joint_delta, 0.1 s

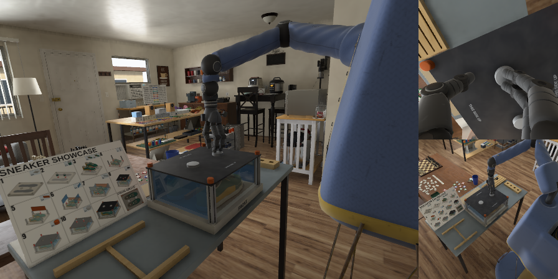R joints 113 34 -119 112 -69 13 7, 704 -165 207, -3 1 -100, -93 37 3, 56, tips 0 -40 177, 15 37 177, -15 39 177. Torso joints 734. Base. Camera 54 610 476, 64 -74 -23, -76 -65 -4

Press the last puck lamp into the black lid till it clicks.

R512502506516491490514504t500500500i500507503m500501501 B500500500
